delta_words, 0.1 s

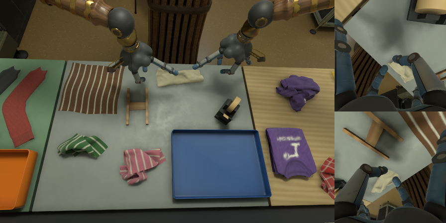R -59 686 456, 19 98 2, 12 -5 99, 27, tips 0 -23 179, 146 0 157, 0 23 179, -146 0 157. L 304 680 510, -11 99 0, 21 2 -98, 26, tips 0 22 179, 143 0 160, 0 -23 178, -139 0 163. Base. Camera 800, 6 93 37, 100 -7 0

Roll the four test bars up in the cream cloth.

R right 11 down 4 away 2 tipnear 1 ccw 3 tipleft 3 open 1i500500500m500500500r500500500 L left 7 down 5 away 2 tipnear 1 cw 8 tipright 1 open 1t500500500i504500496m500500500r494500495 B500500500
